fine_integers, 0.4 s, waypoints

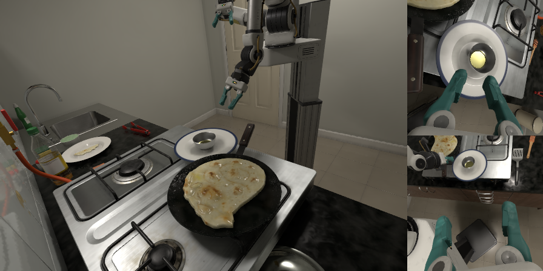R 292 60 536, 30 61 -73, 90 -44 0, 72. L 338 442 272, 57 30 -77, 72 -62 30, 24. Camera 390 1150 534, 7 -88 -47, -99 0 -15
29228,5950,53638,-22152,-13816,-8695,7200,33788,44200,27205,26143,13662,10731,2400

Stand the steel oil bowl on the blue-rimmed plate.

done
